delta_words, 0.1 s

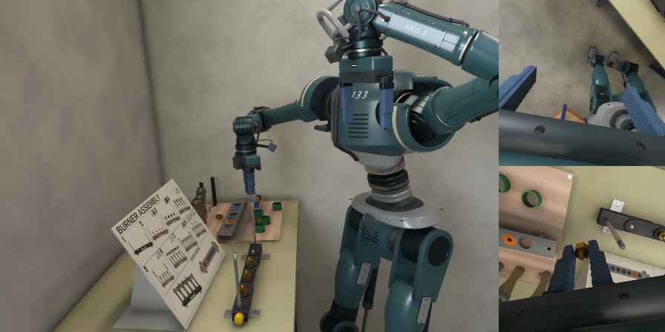R -33 419 1402, 0 100 0, 36 0 -93, 18. L 221 140 894, 0 100 -1, -39 0 92, 110. Base. Camera 615, -2 24 97, 100 8 0

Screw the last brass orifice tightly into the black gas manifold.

R left 2 up 9 near 52 ccw 14 close 18 L right 0
